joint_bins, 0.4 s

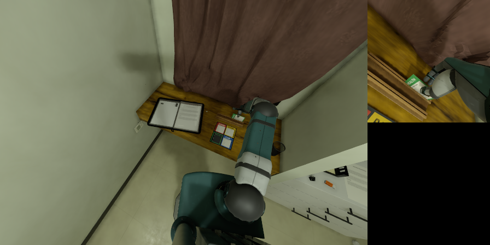R joints 18 74 63 8 1, 741 -201 885, -4 2 -100, 95 -32 -4, 15, tips 15 32 125, 21 62 125, 4 62 125. Torso joints 794. Base. Camera 12 183 1734, 56 8 -82, 14 -99 0

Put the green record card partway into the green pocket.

128 132 124 127 128 23 128 133 128 128 125 127 128 124 128 128 128 128 128
